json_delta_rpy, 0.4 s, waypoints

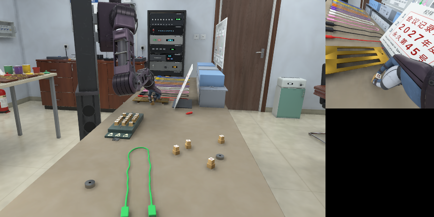R 242 3 31, -10 27 -96, 94 33 0, 3, tips 12 27 104, 13 50 106, 5 37 60, -8 34 53, -18 33 48. Base. Camera -74 -1239 359, 28 92 -28, 96 -29 1

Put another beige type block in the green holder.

{"arm": {"position": {"x": -18.2, "y": -25.9, "z": 50.0}, "rotation": {"roll": 0.1, "pitch": -0.1, "yaw": 16.3}, "grip": 0.00, "thumb": {"thumb_x": 0.3, "thumb_y": 7.5, "thumb_z": -1.8}, "index": {"index_x": 0.9, "index_y": -6.8, "index_z": -2.0}, "middle": {"middle_x": 0.0, "middle_y": 0.0, "middle_z": -3.0}, "ring": {"ring_x": 0.0, "ring_y": 0.0, "ring_z": -2.0}, "little": {"little_x": 0.0, "little_y": 0.0, "little_z": -2.0}}, "base": {"forward": 0.0, "left": 0.1, "turn_left": 0.0}}
